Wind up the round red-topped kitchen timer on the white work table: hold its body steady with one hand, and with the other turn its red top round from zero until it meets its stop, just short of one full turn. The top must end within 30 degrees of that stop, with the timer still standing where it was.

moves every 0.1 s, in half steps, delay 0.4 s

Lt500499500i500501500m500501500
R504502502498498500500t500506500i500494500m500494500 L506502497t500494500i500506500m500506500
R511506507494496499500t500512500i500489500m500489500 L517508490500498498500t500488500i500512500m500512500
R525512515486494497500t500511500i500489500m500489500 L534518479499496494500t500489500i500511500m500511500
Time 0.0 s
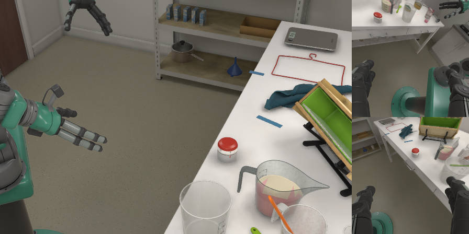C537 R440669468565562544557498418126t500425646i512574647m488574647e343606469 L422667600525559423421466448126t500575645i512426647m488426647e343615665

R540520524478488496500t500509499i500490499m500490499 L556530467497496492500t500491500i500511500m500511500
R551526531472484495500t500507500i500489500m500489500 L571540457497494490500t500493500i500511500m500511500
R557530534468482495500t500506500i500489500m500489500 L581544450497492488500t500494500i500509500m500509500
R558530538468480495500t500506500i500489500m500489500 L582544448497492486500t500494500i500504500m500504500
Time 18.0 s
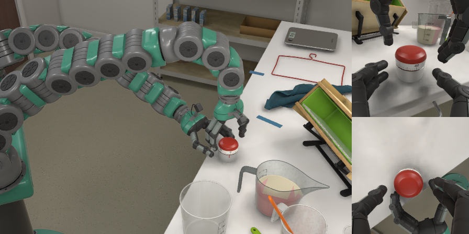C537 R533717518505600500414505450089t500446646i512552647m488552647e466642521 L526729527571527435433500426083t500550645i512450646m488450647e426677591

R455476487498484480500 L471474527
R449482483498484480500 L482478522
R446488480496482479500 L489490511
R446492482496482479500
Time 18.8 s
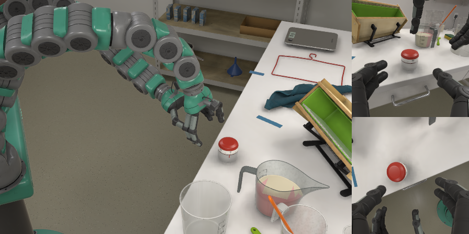C537 R517707513533595501432524431090t500446645i512553647m488553647e438620503 L513719538571527435433500426084t500551645i512450646m488450647e418665611

R500502500
hold
hold
hold
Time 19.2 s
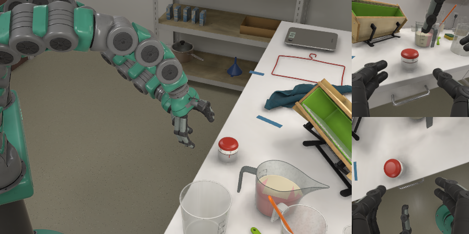C537 R512706511539592501438527426090t500446645i512553647m488553647e428617497 L513720539571527435432500426084t500551645i512450646m488450647e419665611

hold
hold
hold
hold
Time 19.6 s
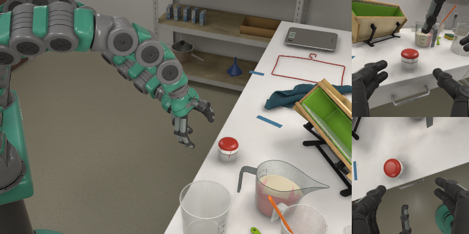C537 R512706511539592502438527426090t500446645i512553647m488553647e428617497 L513720539571527435432500426084t500551645i512450646m488450647e419665611

hold
hold
hold
hold
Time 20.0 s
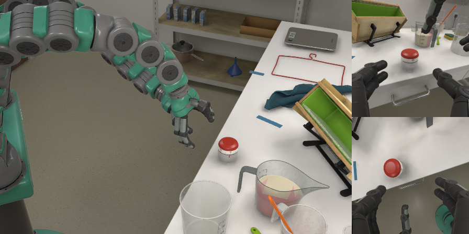C537 R512706511539592502438527426090t500446645i512553647m488553647e428617497 L513720539571527435432500426084t500551645i512450646m488450647e419665611

done
